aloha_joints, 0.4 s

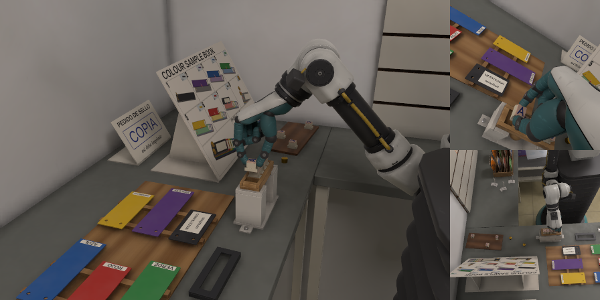R joints 7 4 131 8 -99 13, 424 -216 141, 2 17 -99, 100 -9 1, 6, tips 16 32 124, 16 60 125, 6 45 63, -10 42 56, -22 42 51. Torso joints 420. Base. Camera 271 501 496, 25 -87 -42, -96 -27 -1
[0.128, 0.070, 2.282, 0.143, -1.728, 0.233, 0.06, 0.016, 0.032, 0.124, 0.016, 0.060, 0.125, 0.006, 0.045, 0.063, -0.010, 0.042, 0.056, -0.022, 0.042, 0.051, 0.420, 0.000, 0.000, 0.000]

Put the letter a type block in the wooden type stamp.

[0.129, 0.057, 2.275, 0.142, -1.735, 0.223, 0.00, 0.018, 0.049, 0.119, 0.018, 0.045, 0.119, 0.006, 0.045, 0.063, -0.011, 0.043, 0.056, -0.021, 0.041, 0.052, 0.419, 0.000, 0.000, 0.000]
